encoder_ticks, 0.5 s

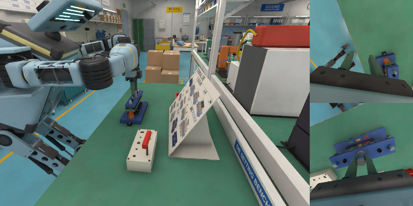R joints 122 24 -85 96 -87 95 -88, 510 -78 139, 1 0 -100, 35 94 1, 25. L joints 129 44 -88 113 -80 95 115, 463 182 166, 0 -1 -100, 71 -71 1, 45. Torso joints 367. Base. Camera 506 -919 449, 13 90 -42, 99 -14 0
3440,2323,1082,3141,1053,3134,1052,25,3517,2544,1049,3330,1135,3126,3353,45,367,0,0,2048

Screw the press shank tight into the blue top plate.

3452,2327,1074,3141,1063,3125,1820,16,3521,2543,1051,3329,1137,3129,3354,45,365,0,0,2048
